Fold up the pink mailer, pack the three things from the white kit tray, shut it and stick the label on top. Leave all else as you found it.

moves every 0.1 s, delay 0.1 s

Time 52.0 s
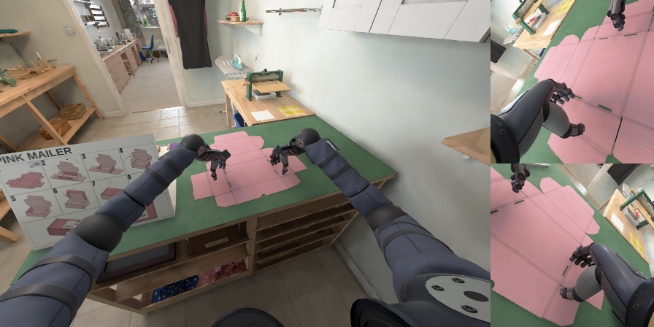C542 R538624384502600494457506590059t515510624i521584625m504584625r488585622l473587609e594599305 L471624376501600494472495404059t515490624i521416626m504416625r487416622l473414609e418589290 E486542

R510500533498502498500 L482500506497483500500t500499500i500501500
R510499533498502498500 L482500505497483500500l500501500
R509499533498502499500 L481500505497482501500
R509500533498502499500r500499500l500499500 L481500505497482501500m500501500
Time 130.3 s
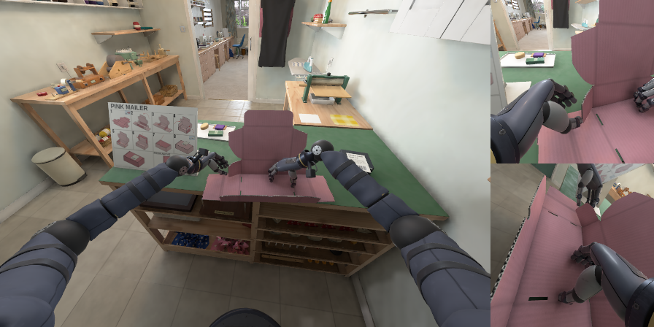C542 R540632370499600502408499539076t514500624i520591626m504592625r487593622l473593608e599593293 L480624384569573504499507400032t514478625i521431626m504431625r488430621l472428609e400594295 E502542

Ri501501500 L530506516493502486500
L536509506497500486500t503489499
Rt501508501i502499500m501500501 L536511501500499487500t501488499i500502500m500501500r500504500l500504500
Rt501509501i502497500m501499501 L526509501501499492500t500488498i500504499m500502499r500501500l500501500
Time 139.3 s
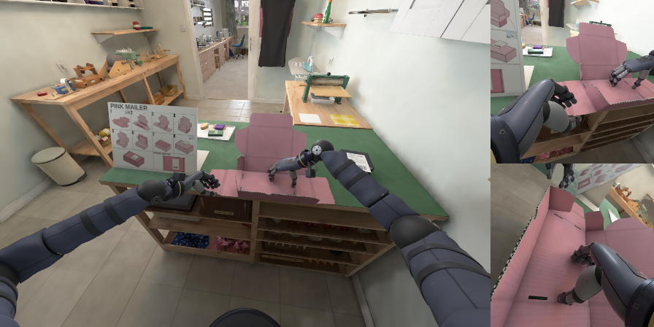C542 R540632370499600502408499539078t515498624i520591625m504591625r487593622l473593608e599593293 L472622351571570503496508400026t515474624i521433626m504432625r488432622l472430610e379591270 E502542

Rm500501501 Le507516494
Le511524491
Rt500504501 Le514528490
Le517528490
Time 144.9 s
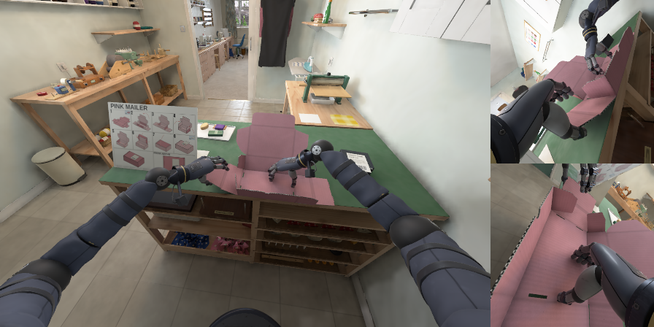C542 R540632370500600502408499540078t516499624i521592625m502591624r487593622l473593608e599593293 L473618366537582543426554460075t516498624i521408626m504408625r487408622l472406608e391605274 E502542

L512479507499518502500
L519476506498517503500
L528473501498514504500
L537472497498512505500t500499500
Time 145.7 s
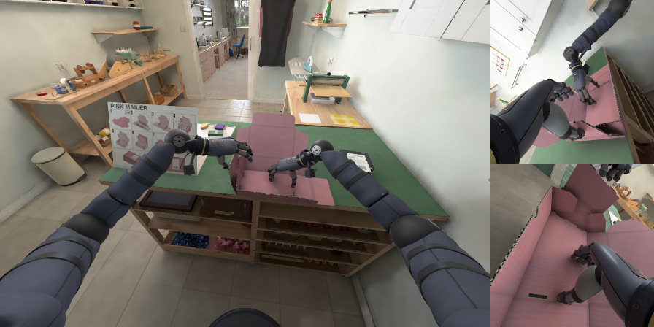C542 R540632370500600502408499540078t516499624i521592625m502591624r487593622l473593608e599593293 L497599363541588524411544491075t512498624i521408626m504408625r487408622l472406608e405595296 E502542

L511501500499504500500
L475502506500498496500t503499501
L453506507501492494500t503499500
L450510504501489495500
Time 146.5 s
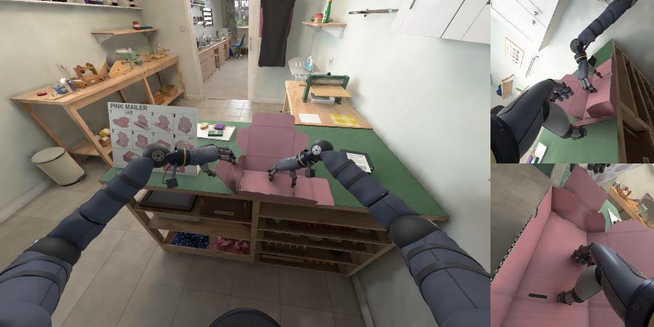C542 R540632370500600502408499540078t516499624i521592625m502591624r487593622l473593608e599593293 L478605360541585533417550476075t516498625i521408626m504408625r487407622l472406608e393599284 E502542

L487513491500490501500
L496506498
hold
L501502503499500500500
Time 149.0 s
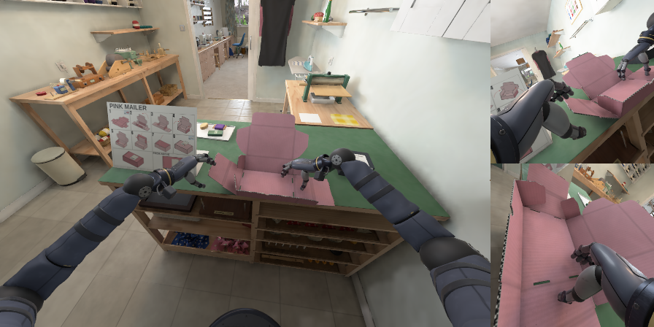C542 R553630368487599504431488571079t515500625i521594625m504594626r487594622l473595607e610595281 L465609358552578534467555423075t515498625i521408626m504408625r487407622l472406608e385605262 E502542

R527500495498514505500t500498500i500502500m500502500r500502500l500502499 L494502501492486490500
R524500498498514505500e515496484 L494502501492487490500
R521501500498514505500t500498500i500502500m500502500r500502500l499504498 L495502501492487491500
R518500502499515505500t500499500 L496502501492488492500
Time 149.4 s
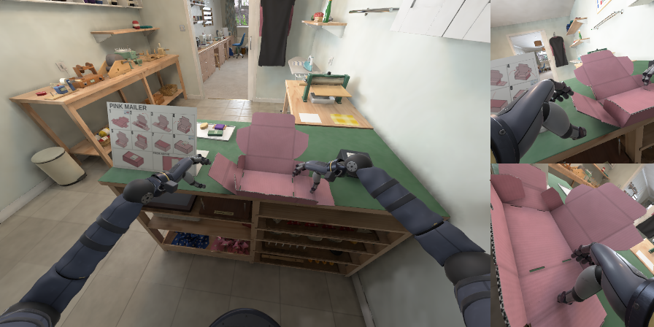C542 R564629366480598505450486585084t515497625i521596625m504596626r487596622l473594607e618594272 L462610358558573536495547412076t515498625i521408626m504408625r487407622l472406608e393616256 E502542

R516499502499517505500t500498500i500502500m500502500r500503500l499504498 L496502501493489492500
R516499501499518505500 L497503500494489493500
R516500501499518505500t500498500i500502500m500502500r500502500l499505498 L498503500494490494500
R514500502500518505500 L499502500495491495500
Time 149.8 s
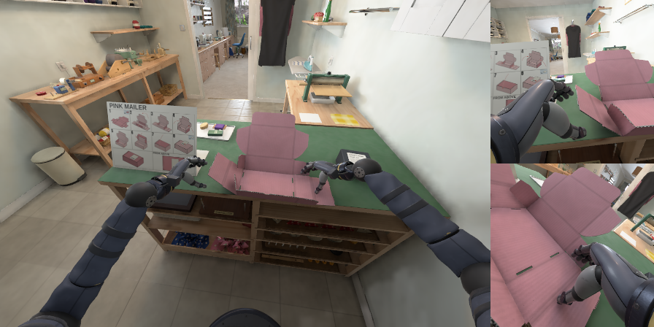C542 R571629367474596509475484595088t515495625i521598625m504598626r487599622l473595607e621594267 L461610359560571538514538408076t515498625i521408626m504408625r487407622l472406608e401622254 E502542

R513501502500517505500t500498500i500502500m500502500r500502500l499505498 L499502501495491495500
R512500502500515505500 L499503500495492495500
R512500501500514505500 L499503500496492496500
R510500501499511505500 L500504499496493497500
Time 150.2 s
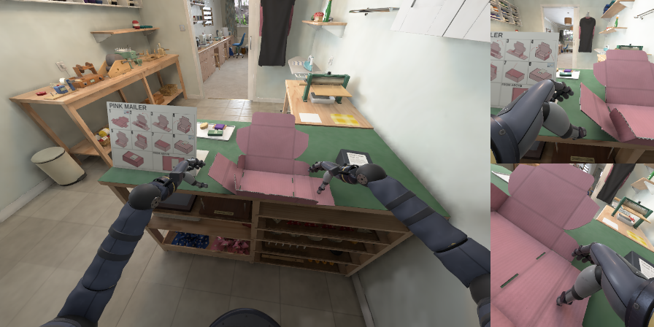C542 R576629368470594515496483599092t515493624i521600625m504599626r487600622l472600605e622595263 L460611359560569540526531409076t515498625i521408626m504408625r487407622l472406608e407625253 E502542

R508500502499508505500 L501504499497493498500t500503500i500497500m500497500r500497500l500497499
R507502506498505506500 L502508500497494498500
R505504510496502508500i500499500 L504512499496495499500t500505500i500496500m500496500r500495500l500496498
R503505517492499511500 L506515499496496499500t500505500i500496500m500496500r500495500l500496498
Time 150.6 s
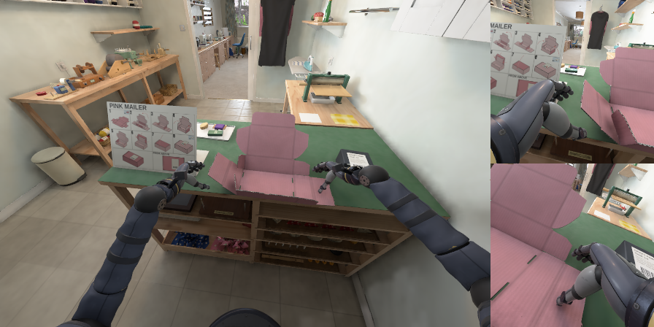C542 R579629370464592516508486599092t515493624i521600625m503600626r487601622l472600605e622596262 L461614359558569543536525410081t515501625i521405626m504405625r487405622l472404607e413628253 E502542

R501506521490497512500 L506515499497496500500
R500503515493498508500 L504510499
R499501505 L501504500499499500500
hold
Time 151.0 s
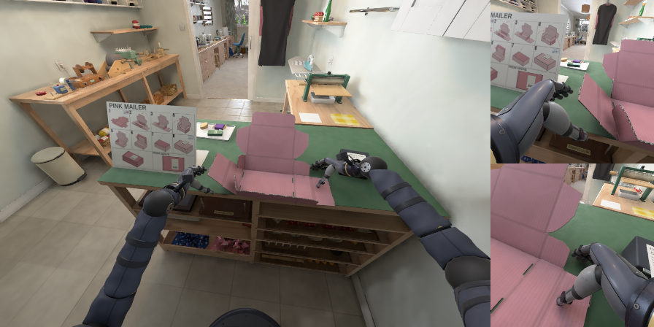C542 R579630376451587505507498600091t515493624i521599625m503600626r488600622l472600605e617596270 L463619358556571543540522411089t515505625i521401626m504402625r487401622l473403606e418631250 E502542

hold
Rr500499500 L500500500
hold
R500501500 L499500499
Rr500499500 L499499498
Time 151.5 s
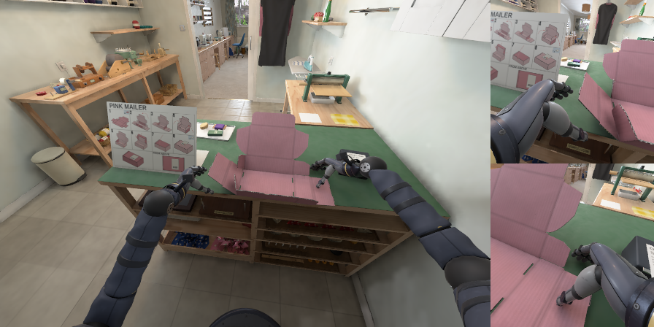C542 R579631376452587506507497600091t515493624i521599625m503600626r488601622l472600605e617596271 L463619358557571543541521411089t515505625i521401626m504402625r487401622l473402606e418631251 E502542

L499499498
Rr499498500
hold
hold
R493501503502497507500t500498500i500503500m501503500r499501501l500502499
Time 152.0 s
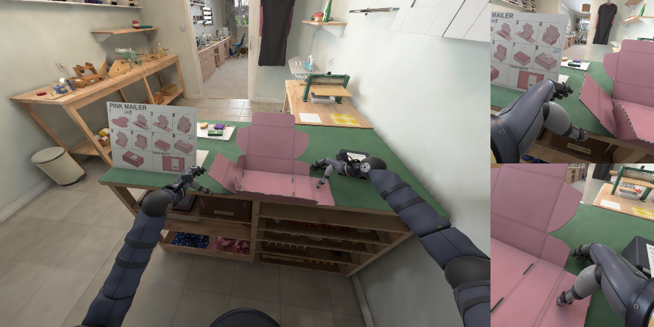C542 R579631376452587506507497600091t515493624i521599625m503600626r488601621l472600605e617596271 L462619358557571543541521411089t515505625i521401626m504402625r487401622l473402606e418631250 E502542

R485501506503495514500t500497499i500504500m501504500r499502501l500503498
R480501508503493516500m500504500
R478501509503491515500t501498500i500502500r500503500
R473501510502489514500
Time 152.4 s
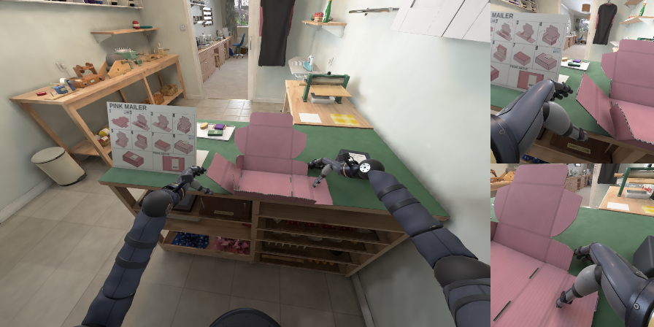C542 R573630378439579505501494600096t515491624i521604625m504603626r487604622l472600604e613600273 L462618358557571543541521411089t515505625i521401626m504402625r487401622l473402606e418631251 E502542

R470500510502487512500t500499500m500501500r500502500l500504498
R474500507504487510500
R483500504507488507500
R492501501512492503500r500499500
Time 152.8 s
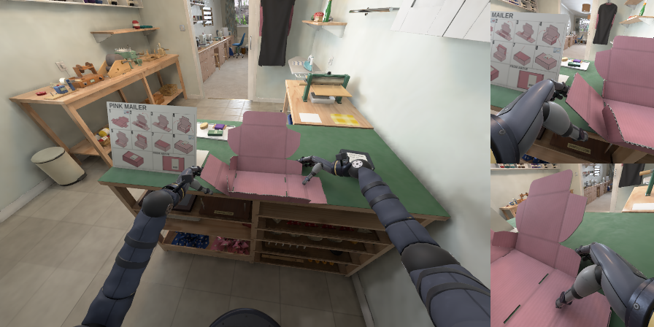C542 R562630381425566496485489598096t515490624i521605624m504604626r487606622l472602603e603603281 L462619358557571543541521411089t515505625i521401626m504402625r487401622l473402606e418631250 E502542

R498501498516495501500
R500503495517497501500t499500500
R499506495516498501500t496500500 L500500500
R498509497510499500500t493499499
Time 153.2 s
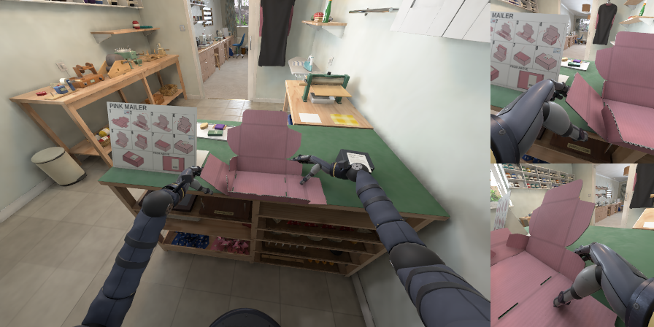C542 R560629382423564504476466591096t521490624i521605624m504605626r487605622l472604603e599607280 L462618358557571543541521411089t515505625i521401626m504402625r487401622l473402606e418631251 E502542

Rt490499499
Rt487498499
R497511499502501500500t486498499
Rt484499498
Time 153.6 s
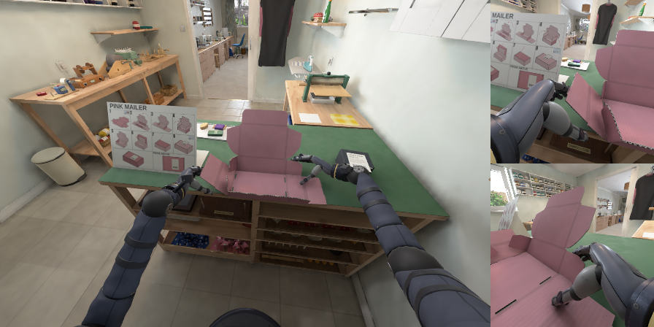C542 R560628382423563506475461589096t523490624i521605624m504605626r487605622l472604603e598608280 L462618358557571543541521411089t515505625i521401626m504402625r487401622l473402606e418631251 E502542

Rt483498498
R496511499t481499498i500498501m500499500r500499500l500499501
R492511498502500501500t480500498
R487512497t480500498
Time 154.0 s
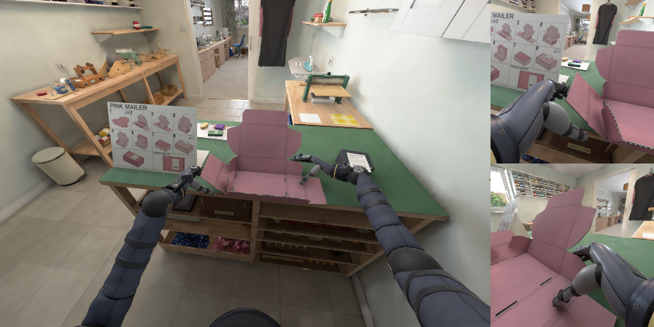C542 R559627382422562507476461589096t520489624i521604625m504604626r487604622l472603603e598608280 L462618358557571543541521411089t515505625i521401626m504402625r487401622l473402606e418631251 E502542

R483513497502499501500t481501498
R480515497503498500500t494505501i500498501r500495500l500496502
R479515499505497499500t498509502i500496501m500499500
R480514500506497499500t499512503i500495501m500498500
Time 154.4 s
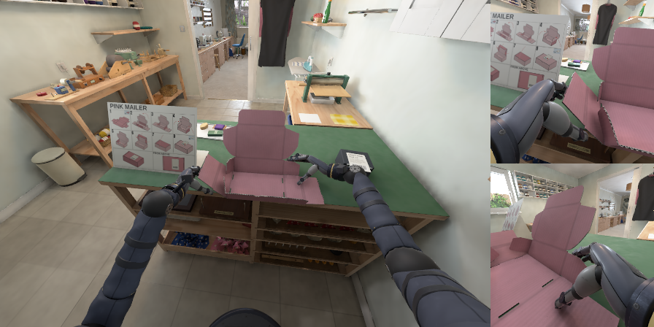C542 R554627381422563504472460587096t520489624i521603625m504604626r487600622l472600605e597609281 L462618358557571543541521411089t515505625i521401626m504402625r487401622l473402606e418631251 E502542

R486512500
Ri500496501m500497500r500497500l500498501
Rt491503501i500497501m500498500
R497509500502500500500t490501500i500498501m500499500
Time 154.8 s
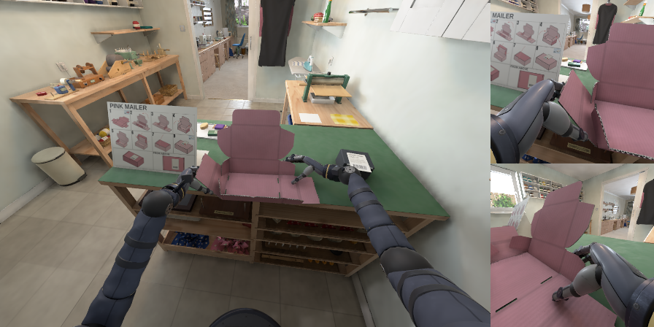C542 R551628381422563505471458586089t525497626i521601626m504601626r488598622l472598606e595610281 L462618358557571543541521411089t515505625i521401626m504402625r487401622l473402606e418631251 E502542

Rt490499500
Ri500498501m500501500
R496509500501500499500t491498500
R495510500499496497500t491498499i500499500m500502500r500502500l500502499
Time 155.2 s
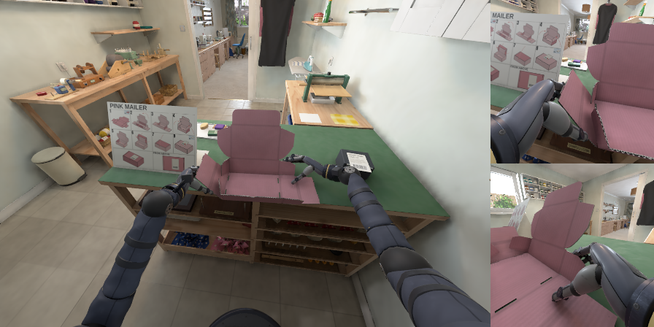C542 R551628381422563505471457585091t525495625i521602626m504601626r488597622l472597606e595610281 L462618358557571543541521411089t515505625i521401626m504402625r487401622l473402606e418631251 E502542

R492510501498492495500t490495498i500502499m500504499r500507500l500505497
R490510501499491493500t490492498i500505498m500505500r500507500l500507496
R489509501501490493500t490492498i500507498r500507500l500505497
R490508499503490494500t488492497i500508497m500502500r500504500l500501500
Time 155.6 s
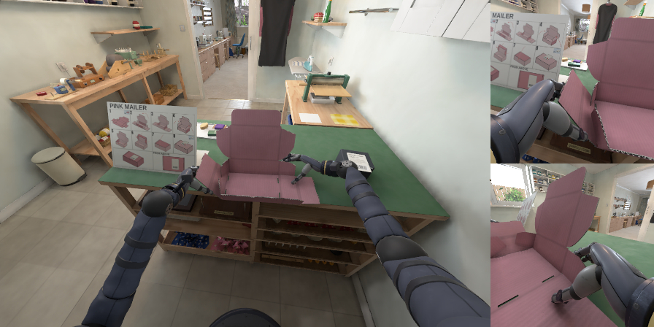C542 R549628381427568495459462583095t525493625i521600626m504606625r487603622l472602603e593606286 L462618358557571543541521411089t515505625i521401626m504402625r487401622l473402606e418631251 E502542

R491507498505491495500t486492497i500507498r500503500
R495508498504494497500t484493497i500505498l500500501
Rt483493497l500501499
R499509499t481492496l500502499
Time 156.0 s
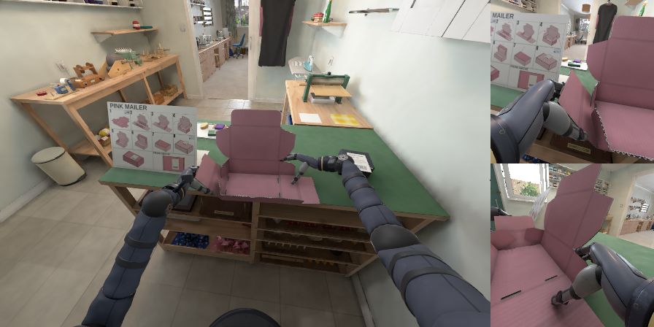C542 R547628381431572489448462576096t525491624i520606624m504606625r487607622l472602604e591602292 L462618358557571543541521411089t515506625i521401626m504402625r487401622l473402606e418631251 E502542

Rt479491495i501504499
R499509499502500499500t478491495i502503499
R500510499t476491494
Rt475491493
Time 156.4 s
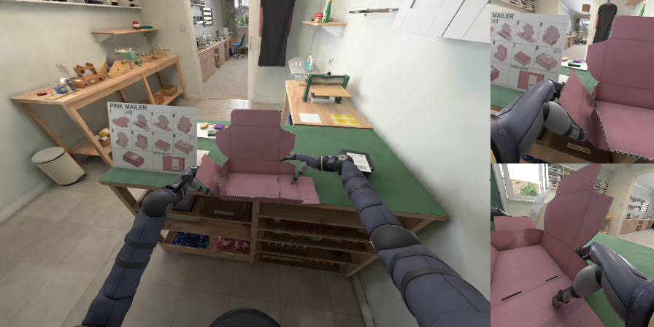C542 R546628381431572489449462577096t523490624i520607624m504606625r487607622l472604602e591602291 L462618358557571543541521411089t515506625i521401626m504402625r487401622l473402606e418631251 E502542

Rt474491492
Rt473490492i502503499 Le493497501
Rt475489492 Le476489505
Ri503503499 Le461481509
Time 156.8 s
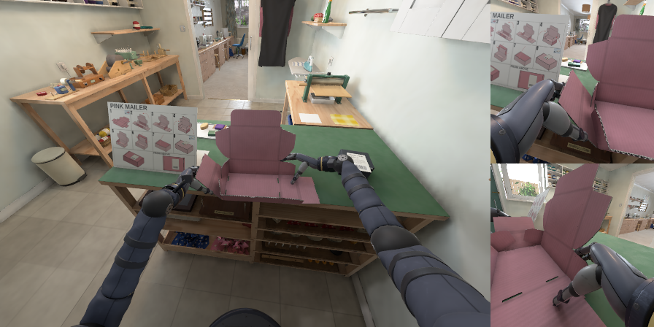C542 R546628381431572490449462577096t521490624i520606624m504606625r487607622l472604602e591602291 L463618358557570543541521411089t515506625i521401626m504402625r487401622l473402606e417630251 E502542

Rt476488492 Le457476511
Rt477488492 Le460473512
Rt477487491 L501500502e463471514
Rt475487491 Le467470515
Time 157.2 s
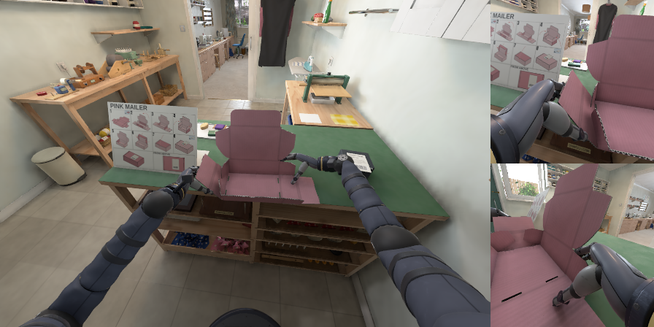C542 R546628381431572490449462577096t522490624i522606624m504606625r487607622l472604602e591602291 L463619358556571543541521411089t515506625i521401626m504402625r487401622l473402606e401621255 E502542

Le470469515
Rt475486490i501503499 Le474469515
Le477469515
Rt475486490 Le480469515
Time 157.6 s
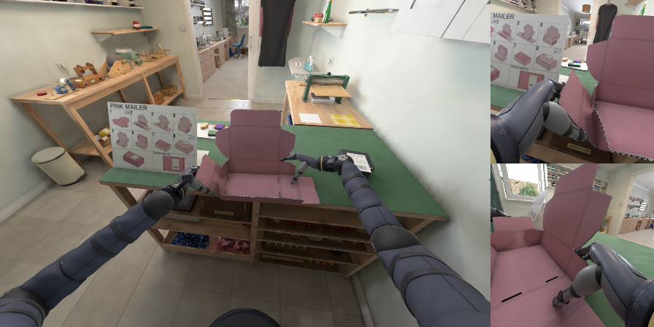C542 R546628381431572490449462577096t521489624i522606624m504606625r487607622l472604602e591602291 L463618358557570543541521411089t515506625i521401626m504402625r487401622l473402606e388608262 E502542

Le483469514
Rt475485490 Le488474512
hold
hold
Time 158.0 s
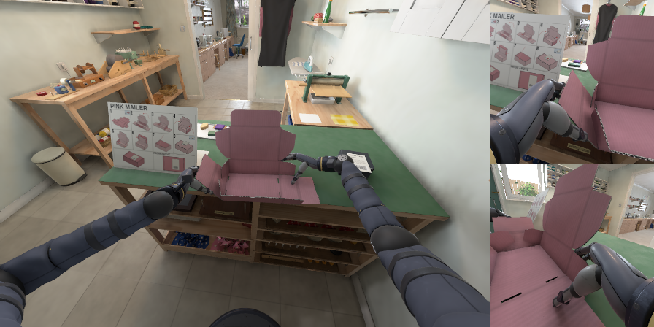C542 R546628381431572490449462577096t521489624i521606624m504606625r487607622l472604602e591602291 L462619358557570543541521411089t515506625i521401626m504402625r487401622l473402606e381596267 E502542

Rt476485490i501503499
hold
Rt475485490
R502512498 L502502493502500501500t500502500i500498500m500497500r500498500l499497498
R501512497503498499500t474486490 L503502478507498503500
R501512496503497498500t473486490 L506501473509494504500t500503499i500496499m500496500r500496500l499495498e502515483
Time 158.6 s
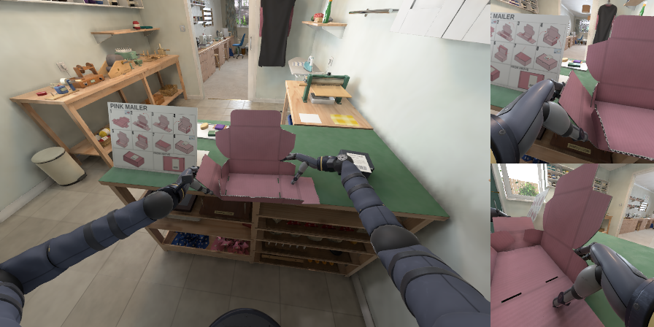C542 R546628381431572489449462577096t521488623i521606624m504606625r487607622l472604602e591602291 L463619355556570545541524412092t515507625i521400626m504400625r487400622l473402606e380597264 E502542

Rt473487490 L510501480508489503500e514524493
R504513498503498499500t475488490 L514501491507486501500t500503499i500496499m500497500r500497500l500495497
Rt476488490 L517502498506485500500
R505514498503499500500t475489490i500499500 L516502500505488499500t500501500i500499500m500499500l500499500
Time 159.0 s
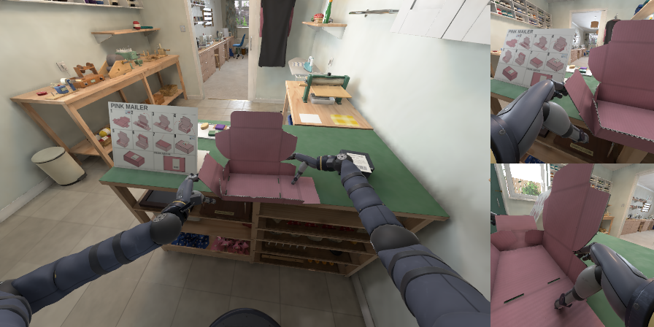C542 R546627381432573489447462576096t517487623i522608623m504606625r487607622l472604602e592602292 L465619349546566559551534421096t515509624i521396625m504397625r487396622l472398604e386605263 E502542

R505513497504498499500t473489489 L512501502505494499500i500501500l500501501
R505514497504498499500t473490489i499498500 L509500504506499499500t500496501i500504501m500503500r500503500
R505514498504497499500 L507500505506501499500i500504501l500502501
R505514498505497499500t474490490i499499501 L507500505507502499500t500493502i500504501m500501500r500506500l500504502
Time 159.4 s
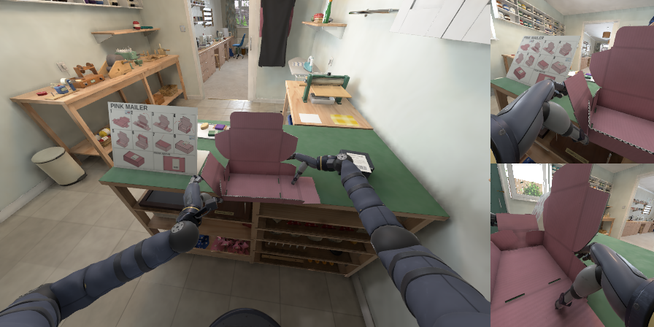C542 R545627380432573489446461575096t515487623i522607623m504606625r487607622l472604602e592602291 L470618349541560569560540430096t515510624i521396625m504397625r487396622l472398603e394614263 E502542

R505514498505497499500t473490489 L507499505507503499500t500489502i500506502m500502500
R505514498505497500500t474491490 L508499505507503500500t501487502i500506502m500502500r500505500l500503502
R504515498505497500500t476490490 L508499506507504500500t501492501i500504501
R505515498505497500500t477491491i500498500m500499500r500499500 L507499507507507500500t501495500i500503500
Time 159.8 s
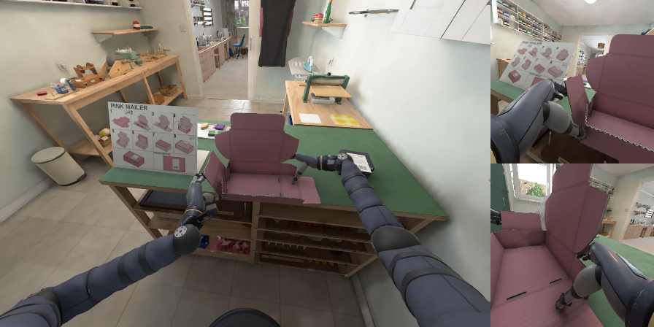C542 R545626380433573490444459572096t515488623i521606624m504606625r487607622l472604602e592602291 L472617350544552573558546433084t514500626i521402627m504400625r487402622l472401605e395615262 E502542

R505515498505497500500i501498500 L507499507508510502500t501496500i500502500m500501500e490491501
R505515498505497500500t494500499i500499500r500494500l500496502 L508499507508512504500t501500500i500497499m500499500e488489502
Rt499506502i500498501m500498501 L508499507508513504500m501500500r500501500l500499500e488488502
R504515499504498500500t499505502i500499501m500499501 L507500506506511503500i501496498e491491501
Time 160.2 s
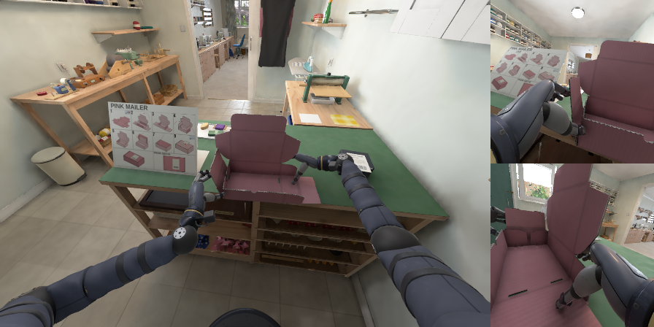C542 R545626379434574491442456568096t515489623i521604624m504606625r487605622l472604603e592602291 L475616352553544572547555432076t514495626i520409628m504401625r487404622l472404607e392612262 E502542

R501514498t497502500m500498500r500503500l500502499 L503500504503506502500m500501500
Rt494498499
R497512498 Ll500501500
R496512499t493496499m500501500 Li500496498
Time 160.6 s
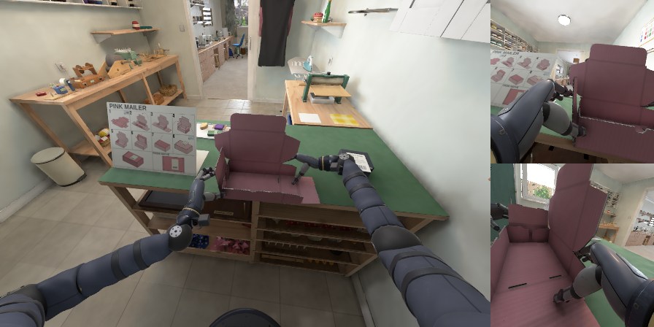C542 R546627378434575491440455566093t522495625i521603625m504604626r487604622l472603603e591602291 L476615352559542569538561430078t515497626i521408628m504401625r487404622l472403606e388609261 E502542

Rt493499500i500498501m500499500r500493500l500495503
Rt493497499i500501500m500501500r500501500l500501500 L500501502
Rt493497499 L500502503
R498513498 L501502504
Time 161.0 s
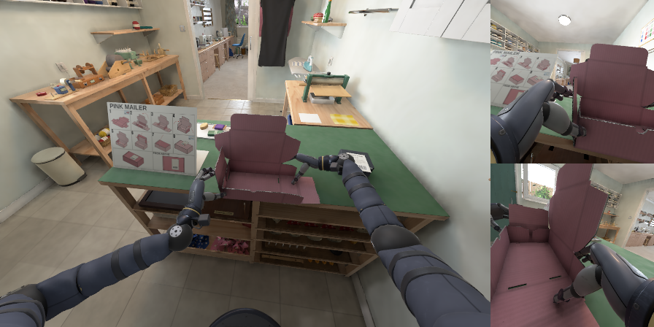C542 R546627379434575491440455566094t522494625i521602625m504603625r487601622l472601604e591602291 L476615352559542569539561430078t515498626i520408628m504401625r487404622l472404606e388609261 E502542

Rt493499500i500499501m500498500r500493500l500496502
L501501502
Rt493496499i500501500m500501500r500501500l500502499
Rm500502500
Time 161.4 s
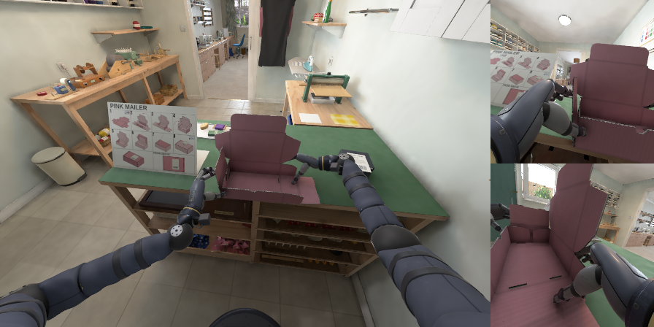C542 R546627379434575491440455566093t522495625i521602625m504603625r487599622l473598606e591602291 L476615353559542569539561430078t515498626i520408628m504401625r487404622l472404606e389609262 E502542

Le507511489
Le514521479
Le519525475
Le522525475
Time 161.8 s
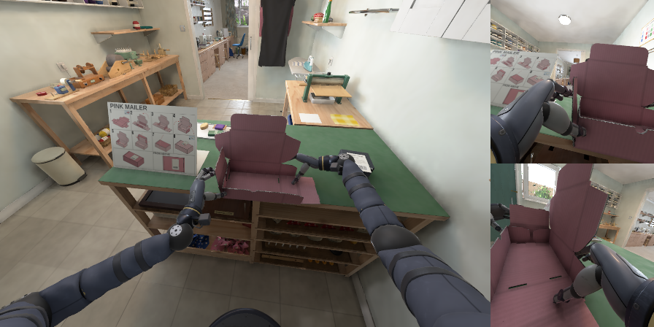C542 R546627379434575491440455566095t522494625i521604625m504604625r487605622l472603603e591602291 L476616353559542569538561430078t515498626i520408628m504401625r487404622l472404606e391614257 E502542

Le524524475
Le527522476
Le528520477
Le528518479
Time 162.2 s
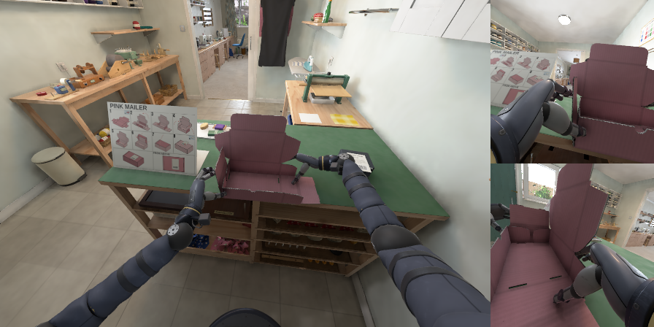C542 R546627379435575491440455566095t522494625i521604625m504604625r487605622l472603603e591602291 L476615353559542569538561430078t515498626i520408628m504401625r487404622l472404606e401623247 E502542

Le521512486
hold
hold
hold
